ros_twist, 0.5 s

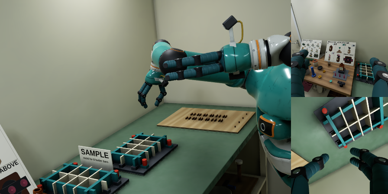R 370 -508 993, 24 -20 -95, 95 25 19, 44, tips 0 -31 146, 12 30 146, -12 30 147. L 512 170 1260, 86 -50 -7, -51 -86 -8, 126, tips 0 75 145, 12 -74 147, -12 -74 147. Base. Camera 789 851 1394, -27 -93 -25, -94 31 -11

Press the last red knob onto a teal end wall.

right_twist: {linear: {x: -0.003, y: 0.003, z: 0.002}, angular: {x: 0.00, y: -0.01, z: 0.00}}
right_gripper: {position: 0.045}
right_thumb: {thumb_x: 0.000, thumb_y: 0.000, thumb_z: 0.000}
right_index: {index_x: 0.000, index_y: 0.000, index_z: 0.000}
right_middle: {middle_x: 0.000, middle_y: 0.000, middle_z: 0.000}
left_twist: {linear: {x: 0.000, y: 0.000, z: 0.000}, angular: {x: 0.00, y: 0.00, z: 0.00}}
left_gripper: {position: 0.126}
left_thumb: {thumb_x: 0.000, thumb_y: 0.000, thumb_z: 0.000}
left_index: {index_x: 0.000, index_y: 0.000, index_z: 0.000}
left_middle: {middle_x: 0.000, middle_y: 0.000, middle_z: 0.000}
cmd_vel: {linear: {x: 0.000, y: 0.000}, angular: {z: 0.000}}
